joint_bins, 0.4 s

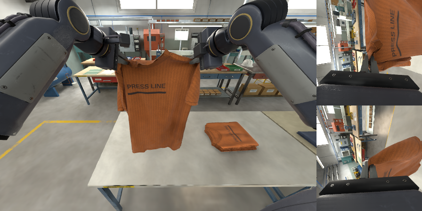R joints 12 9 58 61 -43 68 -75, 513 -138 1511, 84 23 -50, -48 -13 -87, 3. L joints 87 -14 101 62 -2 59 -94, 512 135 1511, 84 -22 -49, -48 12 -87, 5. Torso joints 579. Base. Head 0 35. Camera 60 0 1610, 82 0 -58, 0 -100 0

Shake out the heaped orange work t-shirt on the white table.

135 125 128 129 136 125 122 0 132 130 129 125 130 132 125 0 128 128 128 128 128 128
